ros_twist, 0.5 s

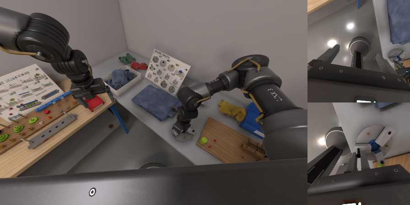R 364 -173 143, 0 0 -100, 70 -71 0, 12. L 431 238 369, 0 0 -100, 22 -97 0, 110. Base. Camera 124 -4 760, 60 -3 -80, -6 -100 0

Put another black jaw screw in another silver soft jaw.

right_twist: {linear: {x: 0.001, y: 0.000, z: -0.022}, angular: {x: 0.00, y: 0.00, z: 0.00}}
right_gripper: {position: 0.000}
left_twist: {linear: {x: 0.000, y: 0.000, z: 0.000}, angular: {x: 0.00, y: 0.00, z: 0.00}}
left_gripper: {position: 0.110}
cmd_vel: {linear: {x: 0.000, y: 0.000}, angular: {z: 0.000}}
